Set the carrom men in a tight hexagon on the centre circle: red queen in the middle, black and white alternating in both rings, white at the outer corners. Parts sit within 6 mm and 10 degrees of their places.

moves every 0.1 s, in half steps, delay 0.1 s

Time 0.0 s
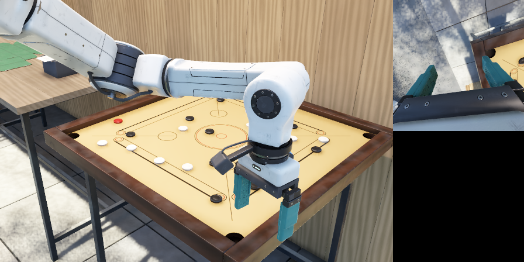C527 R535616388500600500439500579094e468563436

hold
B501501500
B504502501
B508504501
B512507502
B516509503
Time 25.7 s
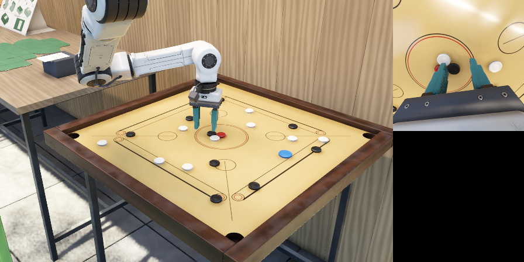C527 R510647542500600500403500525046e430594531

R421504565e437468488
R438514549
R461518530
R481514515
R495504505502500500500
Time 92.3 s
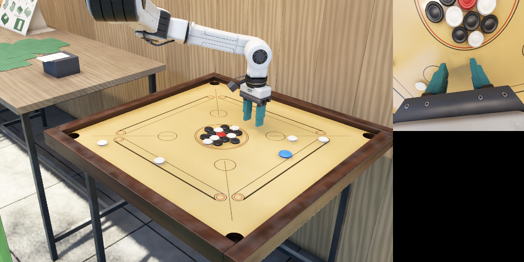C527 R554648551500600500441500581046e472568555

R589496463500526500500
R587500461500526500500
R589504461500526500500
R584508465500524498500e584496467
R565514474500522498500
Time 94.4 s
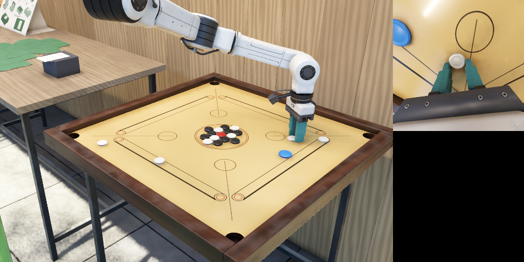C527 R586655538500600500473500596030e507570542

R492482499500510500500
R480468499500518500500
R447460500500526500500
R415460501500530502500e420474548
R395472500500532502500e406478546
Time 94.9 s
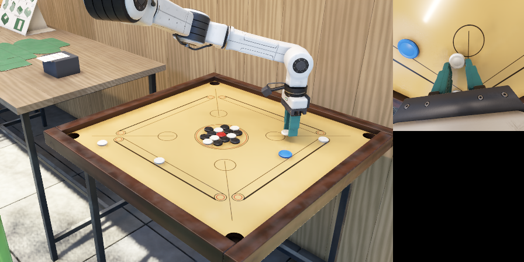C527 R578649538501600500487500599030e501568547

R389488499500532502500e401486537
R389506497500532502500e399496527
R393516498500532500500e406498520
R419524498498528500500
R449526500500524502500
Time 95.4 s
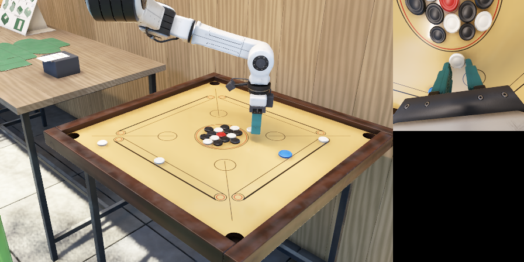C527 R550648537501600501516499599030e476565556

R478518499500514502500
hold
hold
hold
R498512502
R496522501500500500511
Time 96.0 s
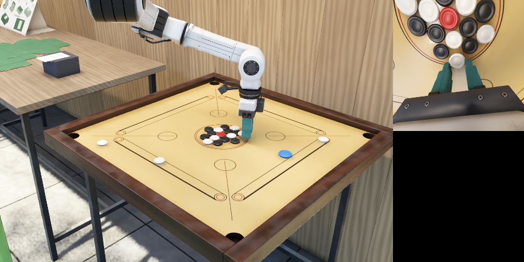C527 R546652537500600500524500597030e470566556

R496520501
R496508501500500500516
hold
R498500500
R500500500
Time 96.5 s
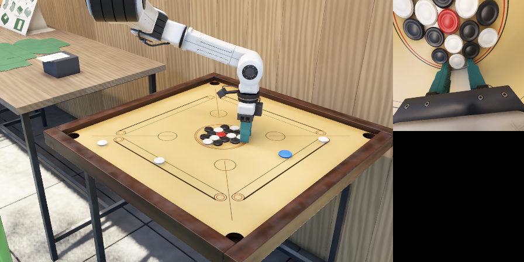C527 R545655537500600500524500597041e470568555

R500498500
R502484498
R508472499500502500500
R527470498500506500500
R547474497500512500500
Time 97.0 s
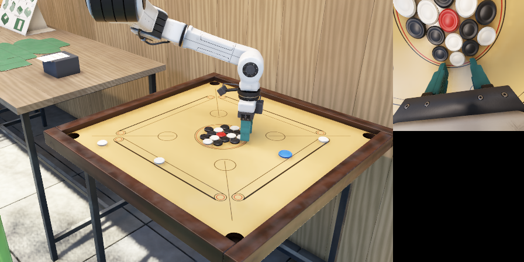C527 R545652537500600500525500597046e470566556

R574480495500518500500e570486495
R592484494500522500500e589488487
R601488491500522500500e596492479
R602492492500522498500e595496472
R602496492500522498500
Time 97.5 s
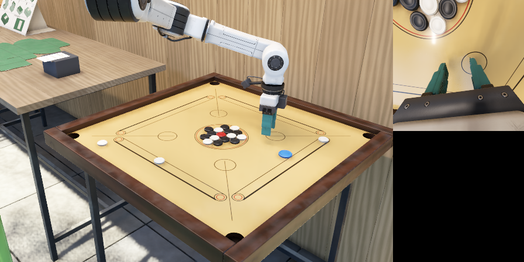C527 R565647536499600500540501592046e488563553

R602498492500522498500
R602498494500522500500
R602500494502522500500
R602504494502522498500
R598508493500522498500
